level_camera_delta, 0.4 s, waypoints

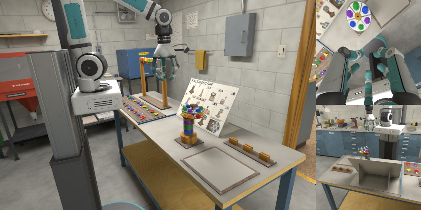R 28 159 883, 0 100 0, -91 0 -40, 50, tips 0 -33 147, 32 -10 147, 19 27 146, -19 27 146, -31 -10 147. Base. Camera 535, -2 32 95, 100 6 0

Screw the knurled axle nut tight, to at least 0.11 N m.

done
